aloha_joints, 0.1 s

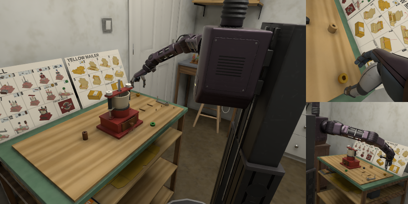R joints 75 75 -109 59 145 -35 -66, 466 -512 87, 0 0 -100, 95 32 0, 58, tips 12 4 105, 20 75 105, 6 75 105, -8 34 55, -18 33 50. Torso joints 720. Base. Camera 150 594 523, 17 -89 -43, -98 -21 5
[1.303, 1.304, -1.902, 1.036, 2.526, -0.608, -1.148, 0.72, 0.012, 0.004, 0.105, 0.020, 0.075, 0.105, 0.006, 0.075, 0.105, -0.008, 0.034, 0.055, -0.018, 0.033, 0.050, 0.720, 0.000, 0.000, 0.000]

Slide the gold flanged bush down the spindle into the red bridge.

[1.198, 1.248, -1.853, 0.960, 2.614, -0.594, -1.234, 0.59, 0.013, 0.009, 0.105, 0.020, 0.070, 0.105, 0.006, 0.070, 0.105, -0.008, 0.034, 0.056, -0.018, 0.033, 0.050, 0.720, 0.000, 0.000, 0.000]
